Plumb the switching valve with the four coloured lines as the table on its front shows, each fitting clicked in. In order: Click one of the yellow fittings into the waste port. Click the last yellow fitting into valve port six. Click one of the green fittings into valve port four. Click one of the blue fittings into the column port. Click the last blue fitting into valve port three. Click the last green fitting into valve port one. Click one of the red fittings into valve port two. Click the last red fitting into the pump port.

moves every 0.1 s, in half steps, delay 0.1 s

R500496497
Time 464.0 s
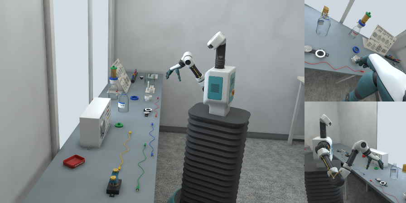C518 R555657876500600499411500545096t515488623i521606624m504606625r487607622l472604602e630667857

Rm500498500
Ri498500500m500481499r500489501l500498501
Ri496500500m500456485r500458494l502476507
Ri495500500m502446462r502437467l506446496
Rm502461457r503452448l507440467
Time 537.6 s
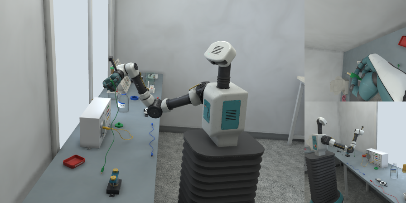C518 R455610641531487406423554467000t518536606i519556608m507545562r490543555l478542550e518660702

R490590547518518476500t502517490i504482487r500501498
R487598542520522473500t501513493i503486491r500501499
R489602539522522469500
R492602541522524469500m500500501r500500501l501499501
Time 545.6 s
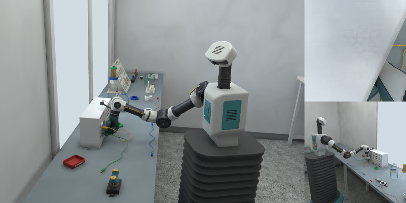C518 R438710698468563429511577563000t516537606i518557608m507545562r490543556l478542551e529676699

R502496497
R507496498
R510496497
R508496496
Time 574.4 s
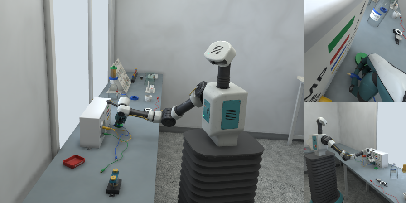C518 R447716749474595484506518598001t518535606i519555608m506546562r490544555l477543550e537678709

hold
hold
R501496498
hold
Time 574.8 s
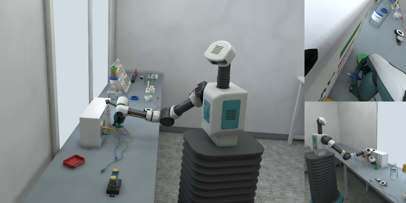C518 R446716749473595485507518598001t518535606i519555608m506546562r490544555l477543550e536677709

hold
hold
hold
hold
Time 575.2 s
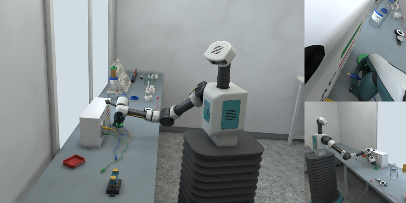C518 R446716749473595485507518598001t518535606i519555608m506546562r490544555l477543550e535677709

hold
R496496499
R487496501
R481496499
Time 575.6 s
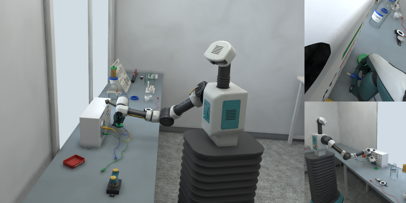C518 R445716749473595485506518598001t518535606i519555608m506546562r490544555l477543550e535677708

R481496499
R486496499
R491496499
R496496499
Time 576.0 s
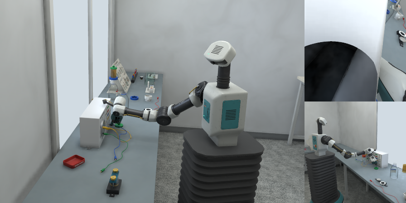C518 R441716749474595485507518598001t518535606i519555608m506546562r490544555l477543550e530674705

R494494498
R492494497502502501500t502515492i503485490m500499501r500499501l501499501
R492494497500504500500t503518489i504482487
Rt503521487i505480484
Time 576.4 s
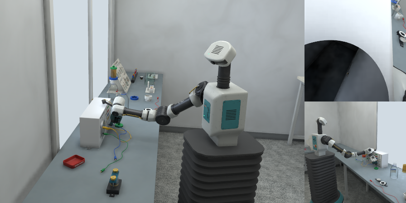C518 R440716749473595485508517598000t518535606i519555608m506545562r490543556l478542551e528673704

Rt504524485i506478482
Rt504526482i506476479
Rt505528479i507474476
hold
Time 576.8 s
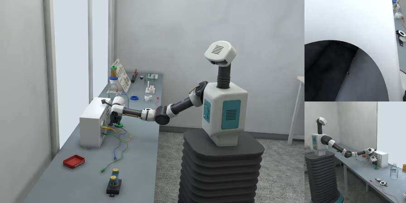C518 R440716749474595485508518598000t517535606i519556608m506545563r490543556l478542551e528673704

hold
hold
R496494499502502501500
R491494499
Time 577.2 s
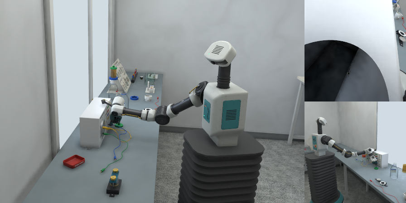C518 R440716749473595485508518598000t517536606i519556608m506545563r490543556l478542551e528673704

R490494497500504500500
R488494499500504500500
R487494498500506500500
R488494499
